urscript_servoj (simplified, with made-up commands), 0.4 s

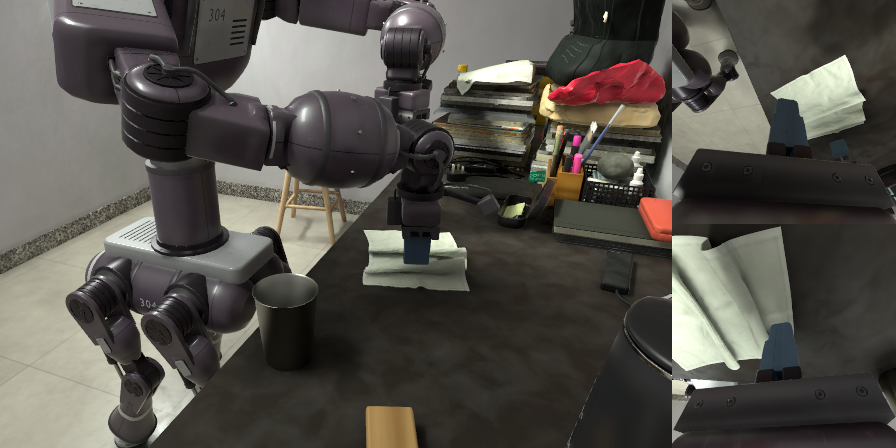R joints 65 54 -59 85 71 -80 25, 677 -261 804, 1 1 -100, 31 -95 0, 0. L joints 91 34 -76 98 80 -85 -30, 580 -28 916, 0 0 -100, 92 -39 0, 0. Torso joints 188. Camera 823 -959 1172, -34 85 -41, 93 37 0
right: servoj([1.1272, 0.9430, -1.0219, 1.4902, 1.2358, -1.3908, 0.4339])
right: rq_move(255)
left: servoj([1.5829, 0.5922, -1.3184, 1.7131, 1.3960, -1.4899, -0.5263])
left: rq_move(255)
set_torso([0.188])

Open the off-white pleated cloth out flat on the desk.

left: servoj([1.5639, 0.4996, -1.3881, 1.5664, 1.3547, -1.4069, -1.1786])
